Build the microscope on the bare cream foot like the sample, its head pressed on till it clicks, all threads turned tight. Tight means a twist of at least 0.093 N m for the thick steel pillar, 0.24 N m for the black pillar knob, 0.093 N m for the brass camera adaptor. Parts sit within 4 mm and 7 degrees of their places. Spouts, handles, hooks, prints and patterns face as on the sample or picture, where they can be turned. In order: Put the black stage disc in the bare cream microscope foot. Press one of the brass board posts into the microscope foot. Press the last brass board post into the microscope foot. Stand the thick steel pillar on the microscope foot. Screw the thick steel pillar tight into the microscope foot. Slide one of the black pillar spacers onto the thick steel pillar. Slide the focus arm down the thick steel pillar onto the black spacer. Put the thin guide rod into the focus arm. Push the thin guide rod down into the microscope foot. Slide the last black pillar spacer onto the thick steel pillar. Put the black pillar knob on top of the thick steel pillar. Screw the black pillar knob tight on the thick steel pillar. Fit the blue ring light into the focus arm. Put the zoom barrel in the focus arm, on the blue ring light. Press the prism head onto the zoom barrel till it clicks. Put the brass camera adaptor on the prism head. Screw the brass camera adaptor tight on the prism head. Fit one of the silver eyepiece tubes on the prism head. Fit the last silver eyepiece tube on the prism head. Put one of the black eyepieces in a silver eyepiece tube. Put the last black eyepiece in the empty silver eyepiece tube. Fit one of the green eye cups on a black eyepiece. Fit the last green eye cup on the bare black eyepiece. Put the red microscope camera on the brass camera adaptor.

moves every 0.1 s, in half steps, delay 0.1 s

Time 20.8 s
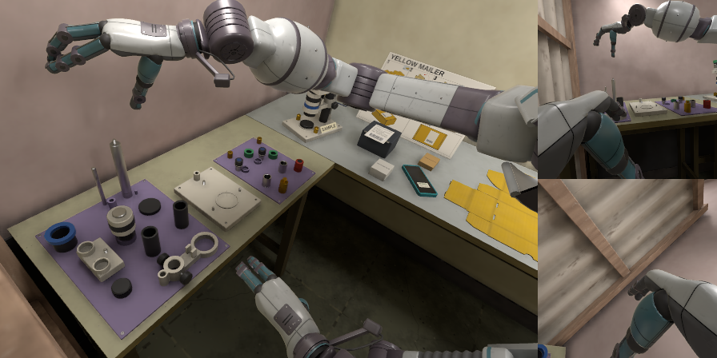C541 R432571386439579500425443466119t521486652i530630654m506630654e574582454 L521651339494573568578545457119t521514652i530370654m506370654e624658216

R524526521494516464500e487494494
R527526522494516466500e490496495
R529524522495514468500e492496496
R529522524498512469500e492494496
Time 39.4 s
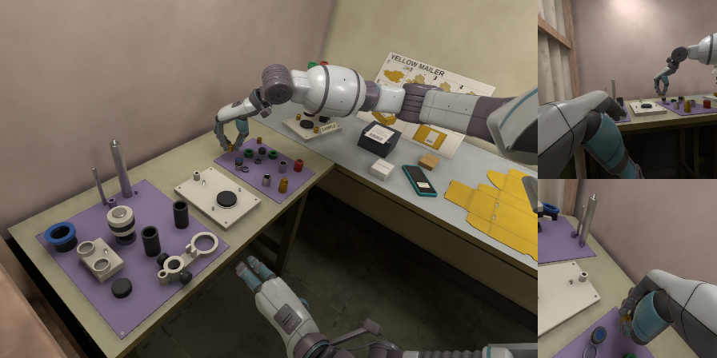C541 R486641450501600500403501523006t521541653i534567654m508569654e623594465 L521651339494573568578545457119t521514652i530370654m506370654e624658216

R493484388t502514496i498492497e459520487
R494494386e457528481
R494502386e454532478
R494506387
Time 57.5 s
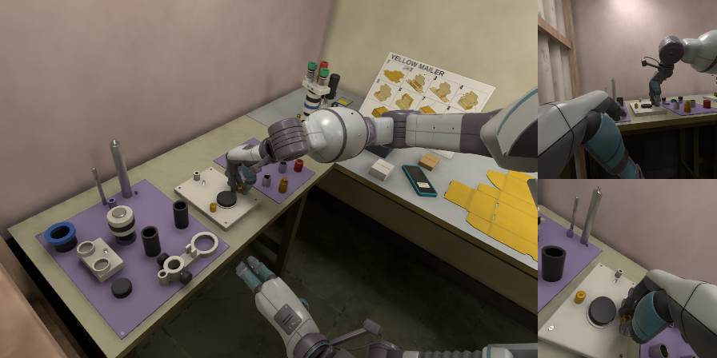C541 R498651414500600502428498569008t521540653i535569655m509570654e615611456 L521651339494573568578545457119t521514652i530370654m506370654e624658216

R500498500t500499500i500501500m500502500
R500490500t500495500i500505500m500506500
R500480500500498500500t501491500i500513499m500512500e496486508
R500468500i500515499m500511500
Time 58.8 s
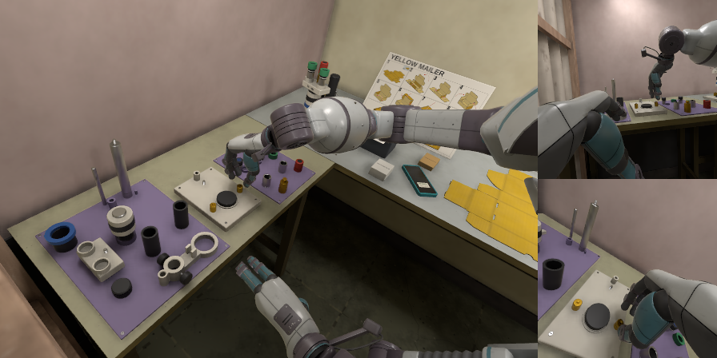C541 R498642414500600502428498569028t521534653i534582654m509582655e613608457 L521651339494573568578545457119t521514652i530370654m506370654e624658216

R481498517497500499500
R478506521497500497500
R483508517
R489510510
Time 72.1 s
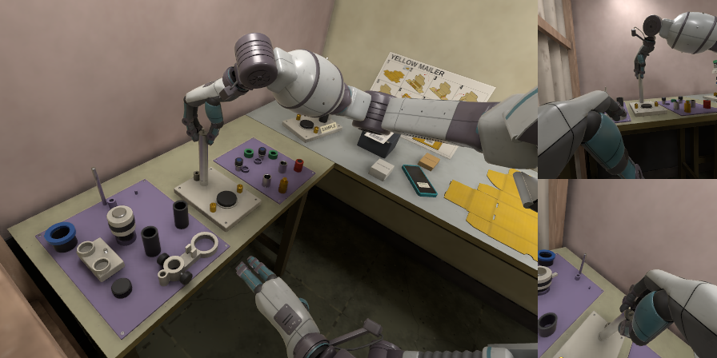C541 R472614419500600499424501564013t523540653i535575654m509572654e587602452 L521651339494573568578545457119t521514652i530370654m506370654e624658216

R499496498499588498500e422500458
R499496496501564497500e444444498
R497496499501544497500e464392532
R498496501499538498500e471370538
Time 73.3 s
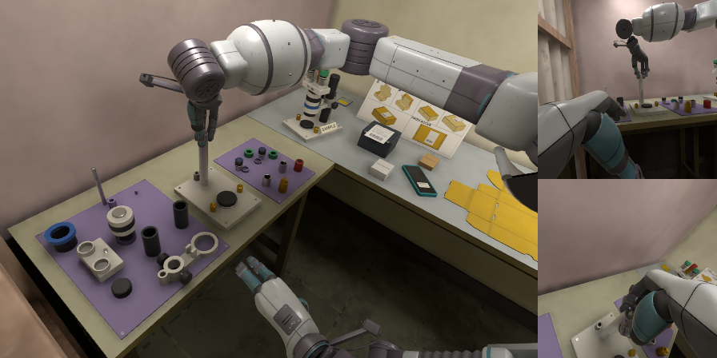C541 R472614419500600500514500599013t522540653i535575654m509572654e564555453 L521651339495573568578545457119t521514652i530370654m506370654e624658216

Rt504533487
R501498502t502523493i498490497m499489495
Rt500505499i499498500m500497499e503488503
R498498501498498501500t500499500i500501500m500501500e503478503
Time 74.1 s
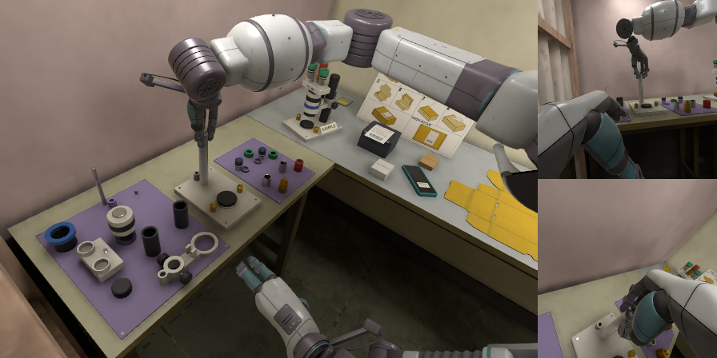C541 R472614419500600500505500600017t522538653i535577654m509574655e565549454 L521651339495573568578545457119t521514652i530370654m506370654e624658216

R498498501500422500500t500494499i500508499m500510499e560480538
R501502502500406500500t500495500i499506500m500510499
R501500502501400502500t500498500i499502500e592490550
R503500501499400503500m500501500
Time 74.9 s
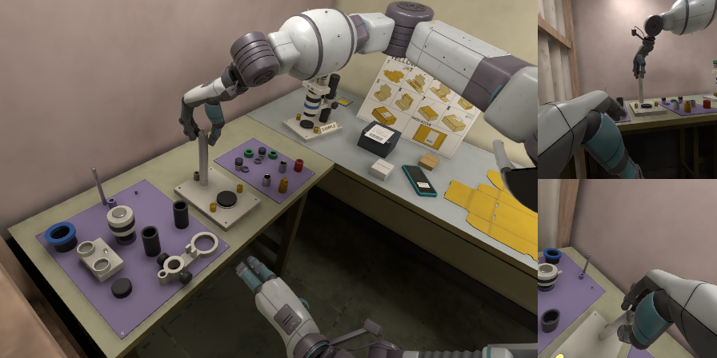C541 R472614419501600501404500529029t522533653i534582654m509583654e596546468 L521651339495573568578545457119t521514652i530370654m506370654e624658216

R499502503496424501500
R499500503496430501500
R501502502498434501500
R501502502498436501500
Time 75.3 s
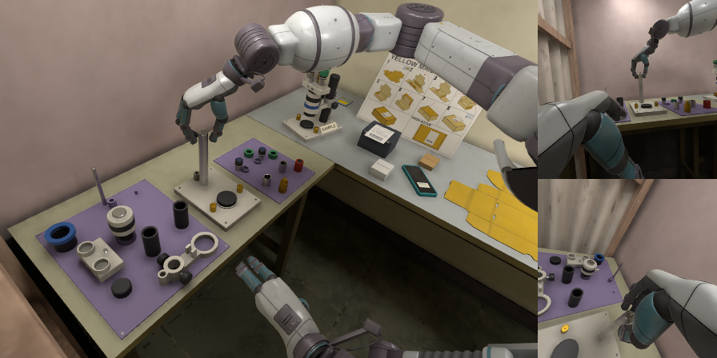C541 R472614419500600501403500477028t521534653i534582654m509583654e601546470 L521651339495573568578545457119t521514652i530370654m506370654e624658216

R499502503497436499500
R498500501499436498500e481544494
R500500500500434500500
R499504498499430498500
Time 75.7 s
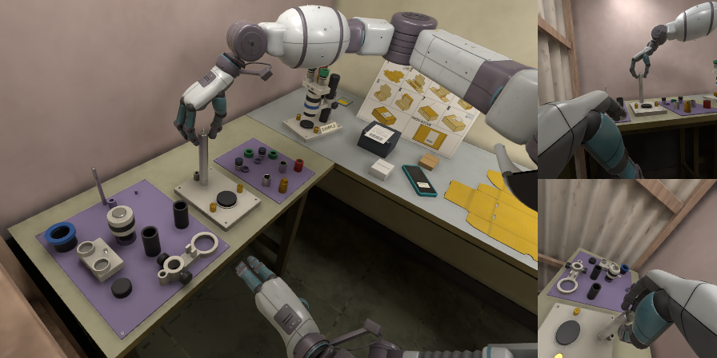C541 R472614419499600500428499431028t521534653i534582654m509583654e598554469 L521651339494573568578545457119t521514652i530370654m506370654e624657216

R499500498497444499500
R499502498497470499500
hold
hold
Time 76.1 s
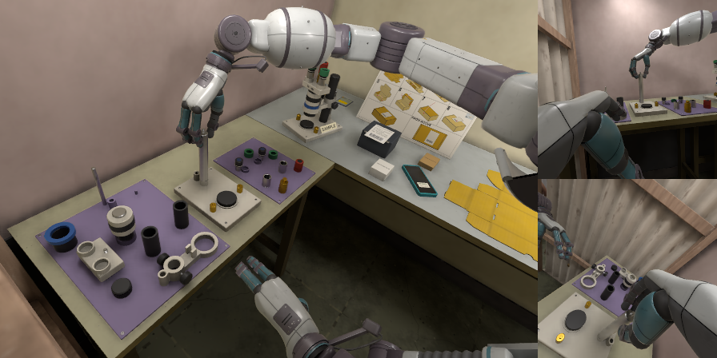C541 R471614419499600499443499418028t521534653i534582654m509583654e593557467 L521651339495573568578545457119t521514652i530370654m506370654e624657216

R499498498
hold
hold
hold
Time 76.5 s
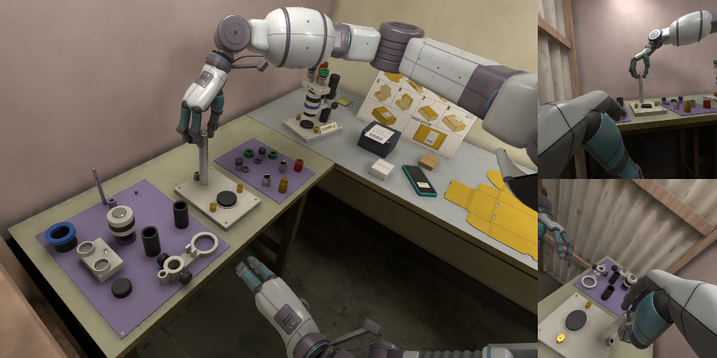C541 R471614419500600499443499418028t521534653i534582654m509583654e592557467 L521651339494573568578545457119t521514652i530370654m506370654e624657216

R500500500
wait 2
Rt500502500i500498500m500497500
R500500500502502499500t500504500i500497500m500496500
Ri500497500m500496500
R500500500500502500500t500504500i500497500m500496500
Rt500501500i500497500m500496500
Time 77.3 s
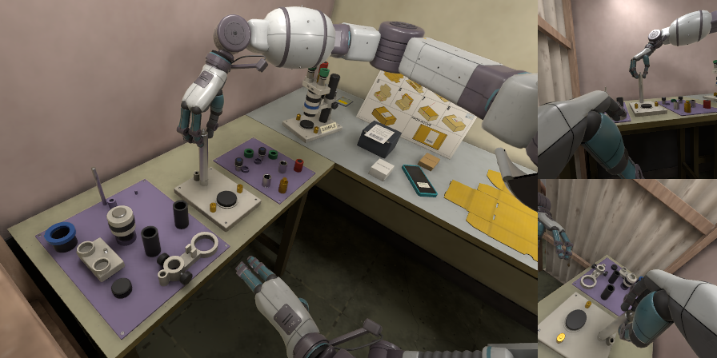C541 R471614419500600500442500418022t521537653i534579654m509579654e592557467 L521651339494573568578545457119t521514652i530370654m506370654e624657216

Rt500499500i500497500m500496500
R499500498500502500500t500498500i500496500m500495500
Rm500501500
Ri500496500m500501500
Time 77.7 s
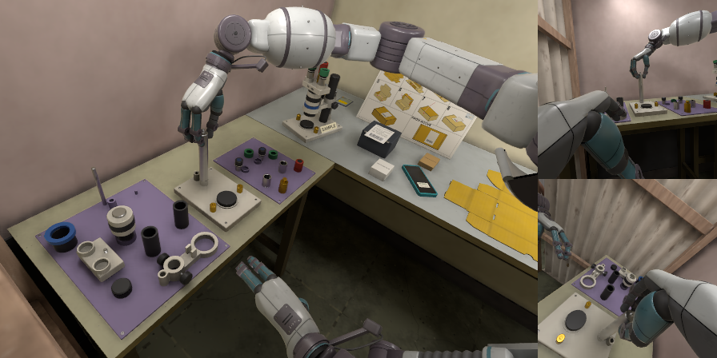C541 R471614419500600499441499419019t521536653i534576654m509574655e593557467 L521651339494573568578545457119t521514652i530370654m506370654e624657216

R501500502500504500500i500496500
R501500502500524500500t501503500i499500500m500498500
R501500502500546500500t501507499i499499499m500496499
R503500501500560500500t501508499i499498499m500495499
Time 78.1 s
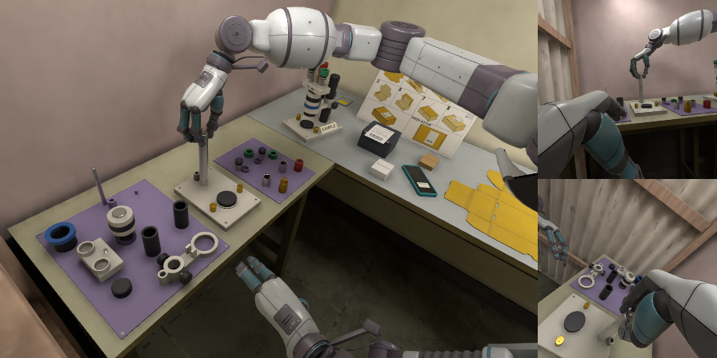C541 R471614419500600500432500427018t521536653i534574655m509575654e596555468 L521651339495573568578545457119t521514652i530370654m506370654e624657216

R502500499498566501500t501508498i499496499
R500500500498568501500t501509498i499494498m499495498
R500500500498568501500t501510497m499494497
R499500498501568502500t501511497i499493498
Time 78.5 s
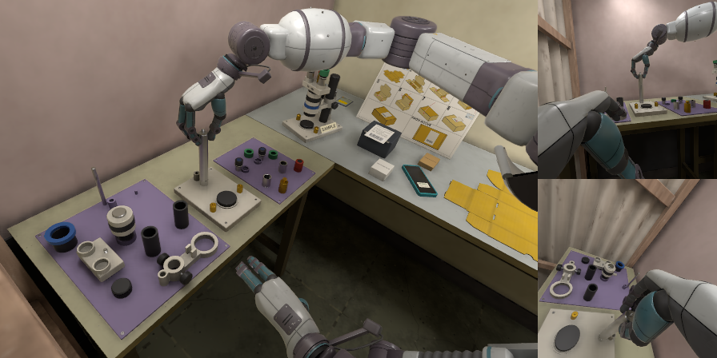C541 R471614419501600499406500466015t521538653i534575654m509574654e601552470 L521651339495573568578545457119t521514652i530370654m506370654e624657216

R499500498501570502500t502513496i499493498m500494497
R500500500500574500500
R500500500500578500500t502514497i499492498m500493498
R499500498500586500500e452500485
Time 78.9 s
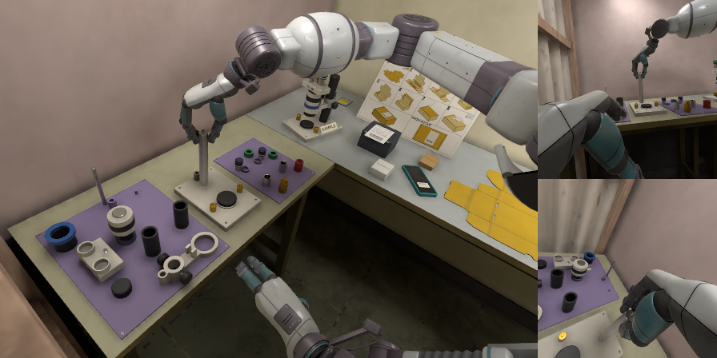C541 R471614419500600499401500517015t521538653i534574654m509573654e599552469 L521651339494573568578545457119t521514652i530370654m506370654e624657216

R499498496499594498500
R499500496501598497500e414498467
R499500496501600497500
R499500496501600497500e402504452
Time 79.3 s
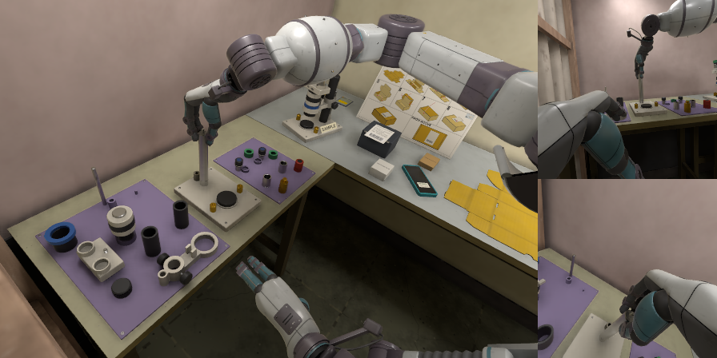C541 R471614419499600498434501575014t520538653i534573655m509573655e584553464 L521651339494573568578545457119t521514652i530370654m506370654e624658216

R499500496501600496500e400500444
R499500496501592496500e409472445
R499500496501582496500e420448448
R499500496503554497500t504515496m499493497e444452460
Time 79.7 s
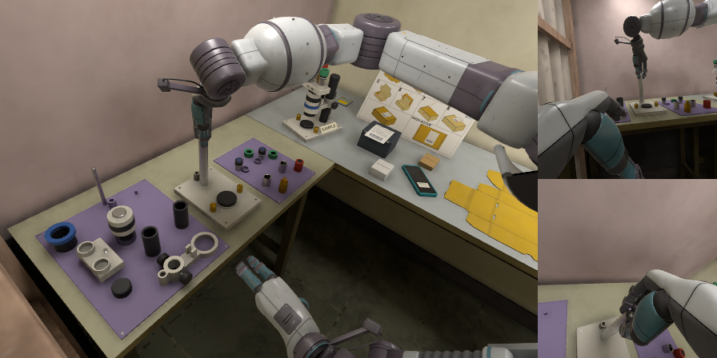C541 R471614419498600498496502600014t520538653i534573655m509573655e566548454 L521651339494573568578545457119t521514652i530370654m506370654e624658216

R499500496501524497500
hold
hold
Rt503513496i498494497e497488497
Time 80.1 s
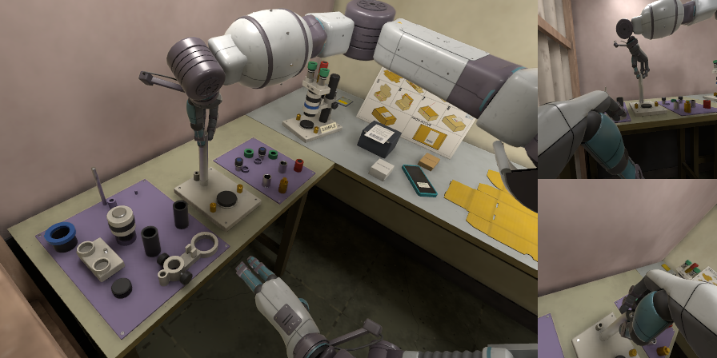C541 R471614419499600499514501599014t520539653i534574655m508573654e563545452 L521651339494573568578545457119t521514652i530370654m506370654e624658216

Rt501506499i499497499m500497499
R499500498499498498500t500499500i501500500m500501500
R499500498499494498500i501500500e503490501
R499500498499474498500t500499500i500501500m500501500e517486511
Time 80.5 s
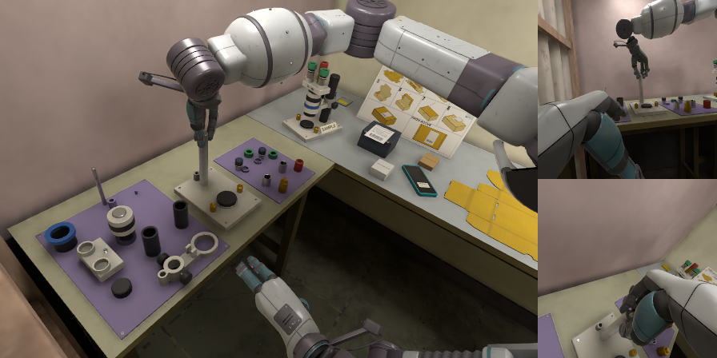C541 R471614419499600500513501599016t520537653i535575655m508574655e563543452 L521651339494573568578545457119t521514652i530370654m506370654e624658216

R499500498500450500500t500499500m500501500
R500500500500426500500t500498500i499502500m500502500e558486537
R500500500500410500500t500495500i500507500m500507500
R500500500501402502500t501496500i499508500m501508500e590494551
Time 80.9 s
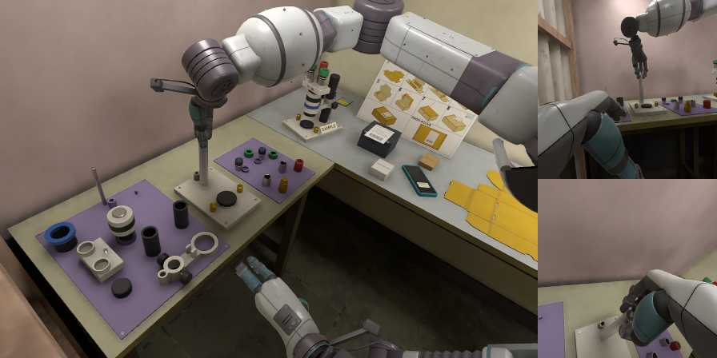C541 R471614419501600500473501596020t520536653i534577655m508577655e574540458 L521651339495573568578545457119t521514652i530370654m506370654e624658216

R501502502501400502500t501498500i500505500
R503500503499400503500m501502500e594504543
R503500503499400503500t501501500m500499500
R501498502499408503500
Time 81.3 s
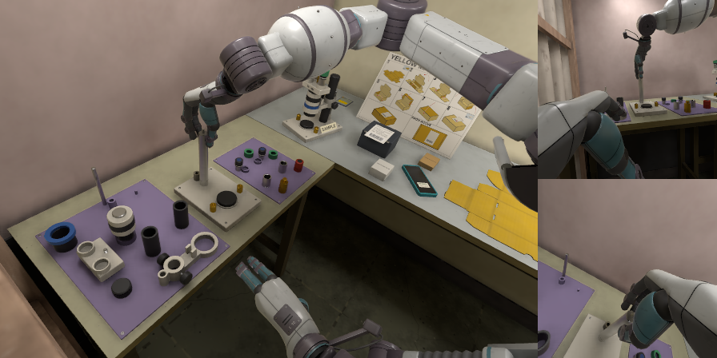C541 R471614419501600501416500555029t521533653i534583655m509584655e592541467 L521651339495573568578545457119t521514652i530370654m506370654e624658216

R501500502498418501500e553504519
R499500503496426501500
R499500503496432501500
R499498503498436501500
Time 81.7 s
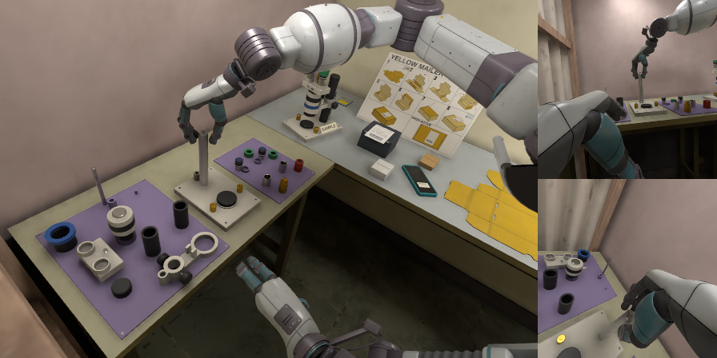C541 R471614419500600501400500499028t521534653i534583655m509582655e600542469 L521651338495573568578545457119t521514652i530370654m506370654e624658216

R498500501498438501500e503506501
R498500501498438501500
R498502501497438499500e484538497
R500502500499436498500e475562494
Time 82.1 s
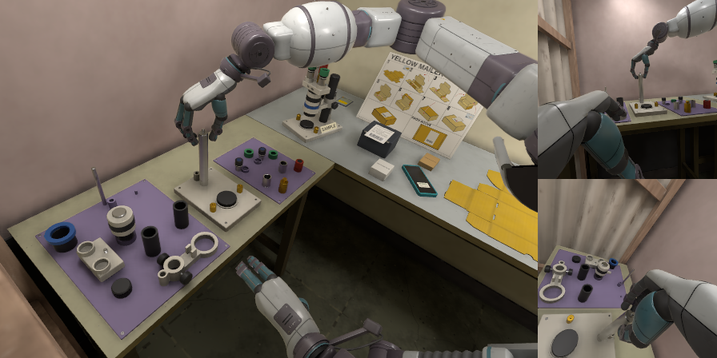C541 R471614419499600501411500455028t521534653i534583655m509582655e599546469 L521651339494573568578545457119t521514652i530370654m506370654e624658216

R500502500499432498500
R498500501497434499500
R499502498497458499500
R499500498499484498500
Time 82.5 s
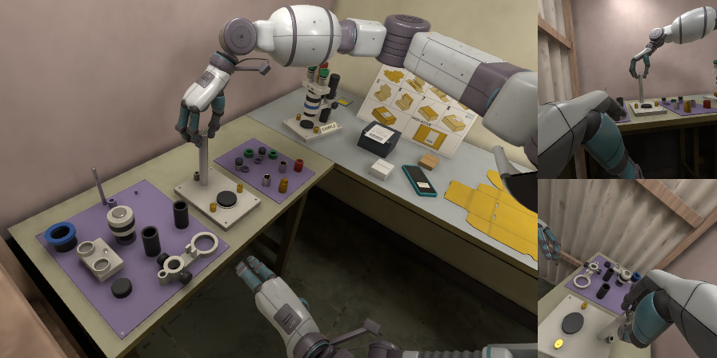C541 R471614419499600499440499420028t521534653i534583655m509582655e593554467 L521651339494573568578545457119t521514652i530370654m506370654e624658216

hold
hold
hold
hold
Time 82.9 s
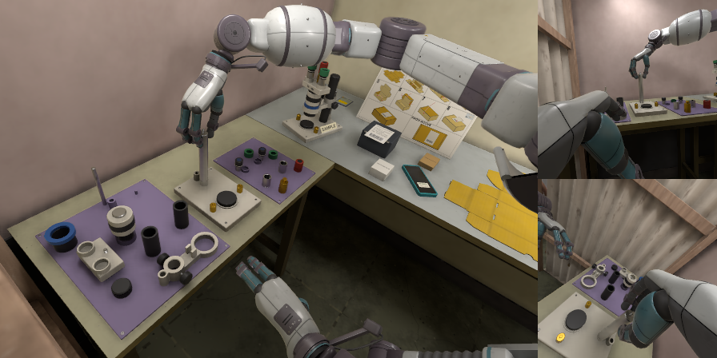C541 R471614419500600499443499418028t521534653i534583655m509582655e592554467 L521651339494573568578545457119t521514652i530370654m506370654e624658216

R500502500
hold
hold
hold
Rt500504500i500496500m500496500
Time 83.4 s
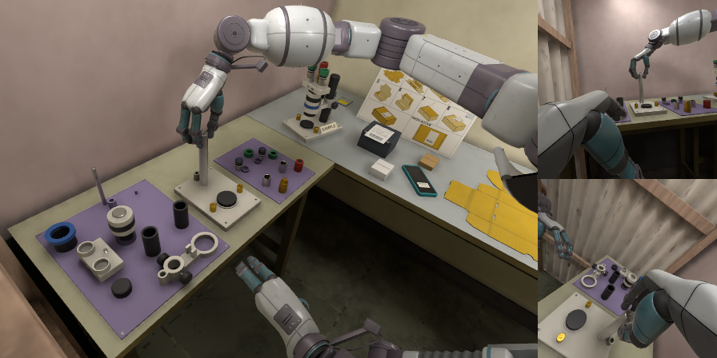C541 R471614419500600499443499418028t521534653i534583655m509582655e592554467 L521651339494573568578545457119t521514652i530370654m506370654e624658216

Rt500506500i500494500m500495500
Rm500495500
R501500502500502500500t500505500i500494500m500494500
Rt500499500i500494500m500495500
